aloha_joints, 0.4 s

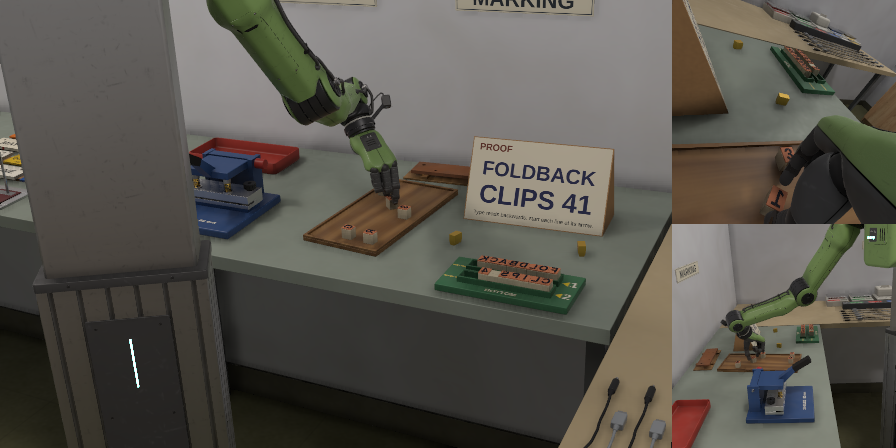R joints 18 26 56 -106 153, 365 -471 39, 5 -16 -99, -97 -26 0, 17, tips 15 24 125, 15 69 125, 6 43 74, -10 40 66. Torso joints 854. Base. Camera -1503 -278 813, 91 -4 -41, -7 -100 -6
[0.322, 0.454, 0.975, -1.849, 2.667, 0.17, 0.015, 0.024, 0.125, 0.015, 0.069, 0.125, 0.006, 0.043, 0.074, -0.010, 0.040, 0.066, 0.854, 0.000, 0.000, 0.000]

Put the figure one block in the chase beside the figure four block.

[0.334, 0.450, 0.936, -1.823, 2.662, 0.17, 0.015, 0.025, 0.124, 0.015, 0.069, 0.125, 0.006, 0.043, 0.074, -0.010, 0.040, 0.065, 0.854, 0.000, 0.000, 0.000]
